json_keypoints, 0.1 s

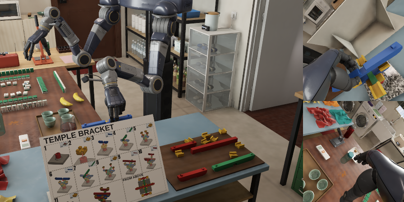R 521 -281 318, 0 0 -100, 100 0 0, 96, tips 15 -12 123, 21 106 124, 4 106 125, -13 107 122, -28 104 102. L 543 326 172, -1 1 -100, -43 -90 -1, 13, tips 16 -33 124, 24 -61 125, 7 -61 126, -10 -42 56, -22 -42 51. Base. Camera 1340 1281 837, -67 -61 -42, -68 73 1
{"right": {"points": [521.1, -281.3, 438.3, 462.8, -281.2, 318.5, 578.8, -281.2, 318.2], "thumb": [14.9, -12.0, 123.1], "index": [21.1, 105.6, 124.2], "middle": [3.9, 106.2, 125.3], "ring": [-12.6, 106.7, 121.6], "little": [-28.2, 104.4, 102.2]}, "left": {"points": [544.4, 324.9, 291.8, 535.6, 311.5, 171.7, 549.7, 341.4, 171.9], "thumb": [15.5, -32.8, 124.3], "index": [23.8, -61.3, 125.0], "middle": [7.1, -60.5, 125.6], "ring": [-10.0, -41.9, 56.1], "little": [-21.8, -41.8, 50.9]}, "base": [0.0, 0.0, 0.000]}

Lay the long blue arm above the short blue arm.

{"right": {"points": [521.1, -281.1, 438.4, 462.8, -281.0, 318.6, 578.8, -281.0, 318.3]}, "left": {"points": [544.2, 324.7, 283.2, 538.4, 317.1, 163.1, 547.1, 335.3, 163.2], "thumb": [17.0, -49.4, 118.6], "index": [22.5, -54.2, 122.4], "middle": [6.3, -51.6, 121.8], "ring": [-10.5, -41.4, 56.8], "little": [-21.4, -41.8, 50.7]}, "base": [0.1, 0.0, 0.000]}
